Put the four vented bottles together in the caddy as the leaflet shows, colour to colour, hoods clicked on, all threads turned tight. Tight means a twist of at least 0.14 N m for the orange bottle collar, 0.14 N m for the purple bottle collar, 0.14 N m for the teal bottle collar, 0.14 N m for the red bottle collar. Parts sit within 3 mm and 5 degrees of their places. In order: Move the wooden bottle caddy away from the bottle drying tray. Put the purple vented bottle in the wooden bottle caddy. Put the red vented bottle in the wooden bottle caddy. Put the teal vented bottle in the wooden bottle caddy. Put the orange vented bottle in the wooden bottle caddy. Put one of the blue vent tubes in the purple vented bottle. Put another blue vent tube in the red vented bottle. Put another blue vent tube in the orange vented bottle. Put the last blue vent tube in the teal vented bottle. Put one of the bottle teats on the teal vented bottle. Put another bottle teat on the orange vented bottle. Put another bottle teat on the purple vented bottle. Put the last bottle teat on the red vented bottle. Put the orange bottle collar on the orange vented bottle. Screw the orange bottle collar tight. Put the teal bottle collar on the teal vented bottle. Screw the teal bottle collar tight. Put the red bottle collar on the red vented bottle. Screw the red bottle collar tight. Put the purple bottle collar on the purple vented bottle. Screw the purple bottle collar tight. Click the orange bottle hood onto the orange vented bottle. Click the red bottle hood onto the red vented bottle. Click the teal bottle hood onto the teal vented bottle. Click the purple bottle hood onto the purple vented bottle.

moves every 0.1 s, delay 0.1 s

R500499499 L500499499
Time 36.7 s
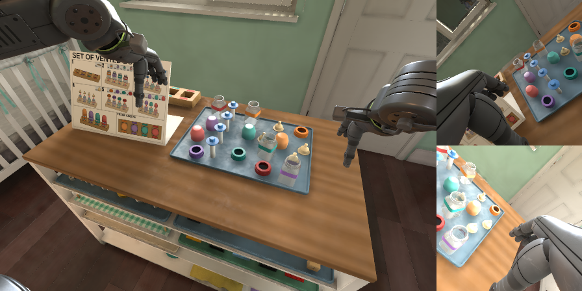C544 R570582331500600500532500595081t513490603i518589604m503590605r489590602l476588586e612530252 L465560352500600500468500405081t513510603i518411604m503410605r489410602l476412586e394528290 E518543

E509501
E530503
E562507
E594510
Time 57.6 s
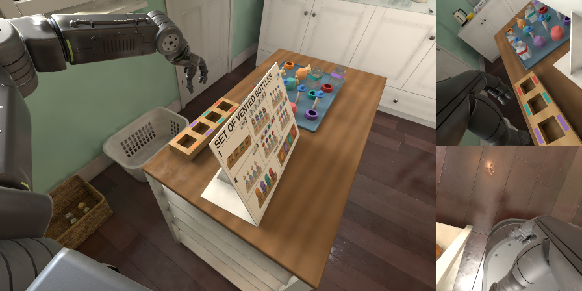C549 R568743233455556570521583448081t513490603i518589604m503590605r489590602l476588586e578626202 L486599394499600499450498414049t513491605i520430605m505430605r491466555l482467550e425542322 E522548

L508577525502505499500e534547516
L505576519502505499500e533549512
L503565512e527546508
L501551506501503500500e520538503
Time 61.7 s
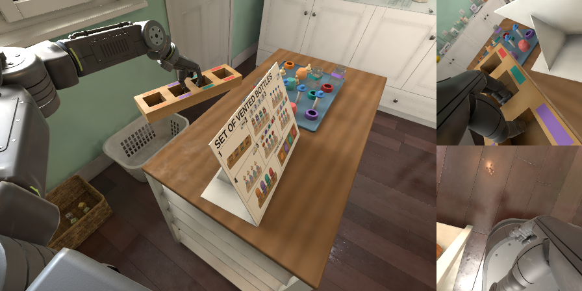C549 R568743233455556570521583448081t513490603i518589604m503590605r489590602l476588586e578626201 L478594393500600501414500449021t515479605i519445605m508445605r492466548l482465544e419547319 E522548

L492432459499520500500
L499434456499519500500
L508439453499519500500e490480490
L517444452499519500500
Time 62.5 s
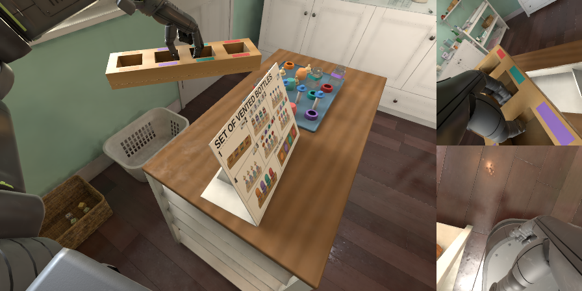C549 R568743233455556570521583448081t513490603i518589604m503590605r489590602l476588586e578626202 L484561367500600500401500486021t515479605i519445605m508445605r492465548l482465543e412537314 E522548

hold
hold
hold
L501498499
L501498499
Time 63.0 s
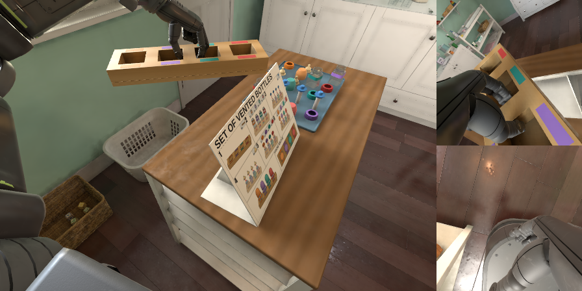C549 R568743233455556570521583448081t513490603i518589604m503590605r489590602l476588586e578626202 L485560365500600499401500488021t514479605i519445605m508445605r492465547l482465543e413537314 E522548

B499496501
B498489503
B496481506
B495474509
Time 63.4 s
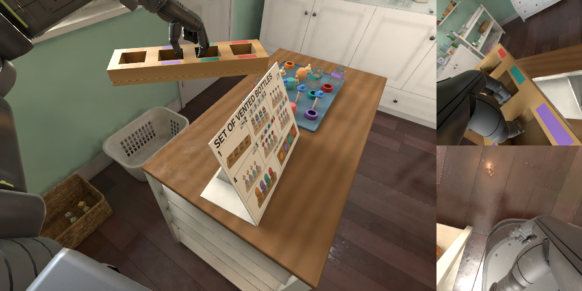C549 R569743233455556570521582448081t513490603i518589604m503590605r489590602l476588586e580626201 L486560365501600499401500488021t514479605i519445605m508445605r492465547l482465543e415537313 E522548

B494467511
B492460513
B491453515
B490448516
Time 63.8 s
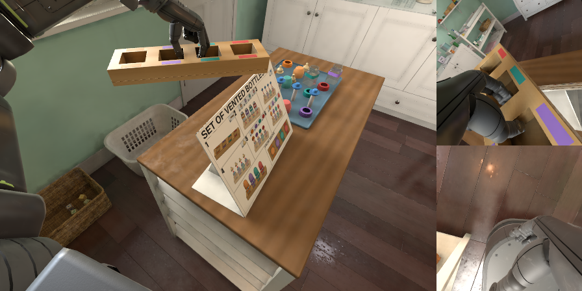C549 R569743233455556570521583448081t513490603i518589604m503590605r489590602l476588586e581626200 L486560365500600499401500488021t514479605i519445605m508445605r492465547l482465543e415537312 E522548

B489443518
B488439519
B488435521
B488433521
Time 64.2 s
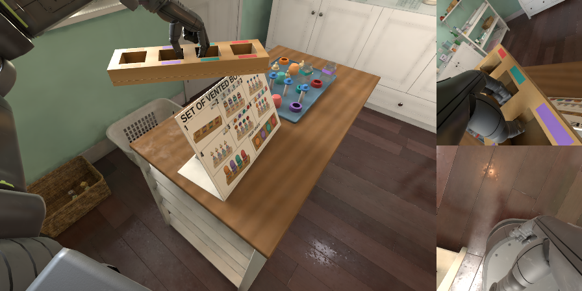C549 R568743233455556570521583448081t513490603i518589604m503590605r489590602l476588586e581626200 L486560366500600499401500488021t514479605i519445605m508445605r492465547l482465543e416537312 E522548

B488431522
B487431522
B487431522
B487432522
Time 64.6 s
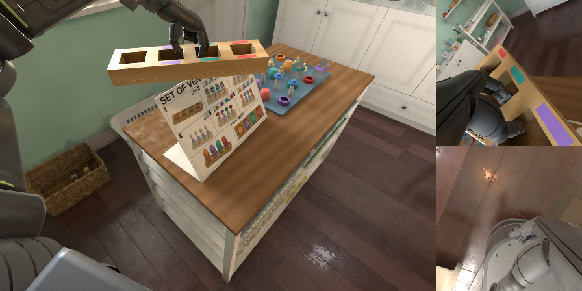C549 R568743233455556570521583448081t513490603i518589604m503590605r489590602l476588586e581626200 L485560366500600499401500488021t514479605i519445605m508445605r492465547l482465543e415537312 E522548

B488433522
B488436520
B489440519
B490445518
